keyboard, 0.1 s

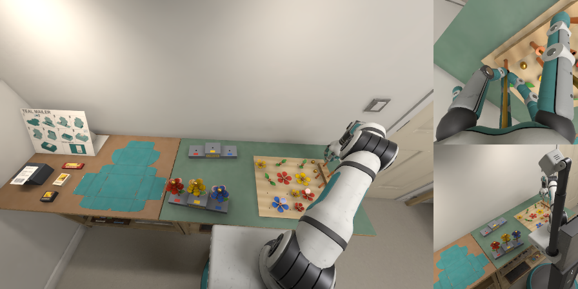R 665 792 549, 0 100 1, -100 0 6, 2, tips 0 -9 146, 101 -32 140, 5 7 146, -6 7 146, -101 -32 140. Base. Camera 895, 0 76 64, 100 0 0

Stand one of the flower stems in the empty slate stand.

> r22 x2
